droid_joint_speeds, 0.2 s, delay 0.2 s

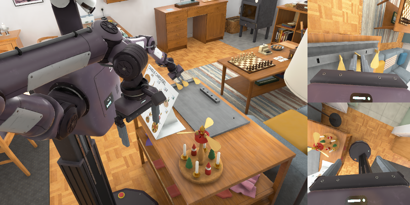R joints 163 47 -116 138 -76 54 -154, 292 -163 1242, 0 0 -100, -50 -87 0, 110. L joints 47 75 -141 33 24 18 59, 283 847 833, 41 34 -85, 72 46 53, 11. Torso joints 813. Base. Camera 462 -595 1651, -23 79 -57, 97 22 -9

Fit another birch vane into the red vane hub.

[-0.01, -0.01, 0.00, -0.01, 0.00, 0.00, 0.00, 0.00, 0.09, 0.03, -0.02, 0.06, -0.06, 0.00, -0.07, 0.92, 0.000, 0.000, 0.000, 0.00]
